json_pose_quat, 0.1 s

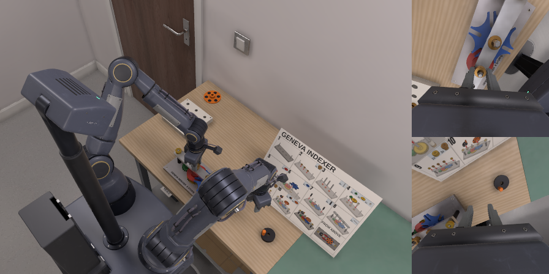R 404 -261 141, 0 0 -100, -38 -92 0, 34. L 380 23 113, 0 0 -100, -94 -35 0, 27. Base. Camera -132 -559 1292, 43 44 -79, 72 -69 0
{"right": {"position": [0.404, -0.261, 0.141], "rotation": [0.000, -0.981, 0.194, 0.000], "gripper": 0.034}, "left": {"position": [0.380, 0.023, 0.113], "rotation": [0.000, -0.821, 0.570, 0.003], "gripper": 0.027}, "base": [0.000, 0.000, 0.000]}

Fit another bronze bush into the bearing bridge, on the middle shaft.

{"left": {"position": [0.381, 0.023, 0.111], "gripper": 0.000}}
